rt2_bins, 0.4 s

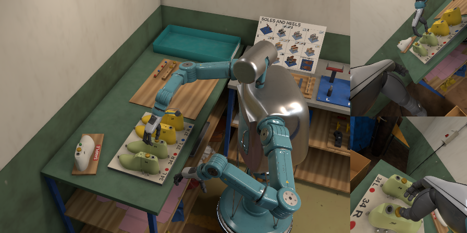R 590 14 941, -1 0 -100, 75 67 -1, 29, tips 14 25 124, 24 69 125, 7 69 125. L 448 349 997, 0 0 -100, -87 50 0, 96, tips 15 12 123, 21 -106 124, 4 -106 125. Base. Camera 570 1283 2246, -5 -74 -67, -100 10 -3

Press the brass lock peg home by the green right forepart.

0 125 104 166 127 128 123 166 128 127 128 128 129 128 128 130 128 128 128 128 128 128 128 0 128 128 128 128 128 128 128 128 128 128 128 128
